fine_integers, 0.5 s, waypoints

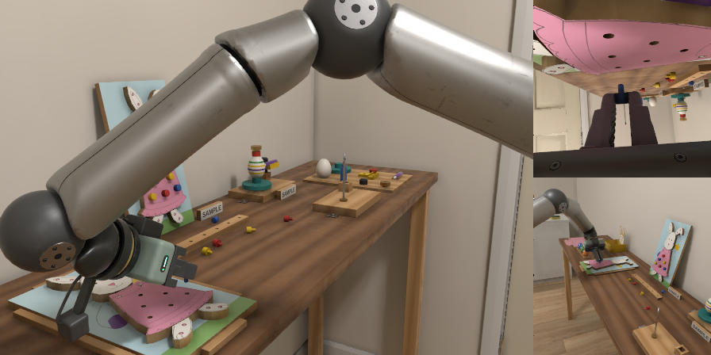R 565 176 863, 1 -86 -51, 100 1 0, 12. Camera 160 632 1129, 50 -84 -23, -86 -51 -1
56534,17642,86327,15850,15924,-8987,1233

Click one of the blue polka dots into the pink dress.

56471,17717,85499,15866,15909,-9008,20
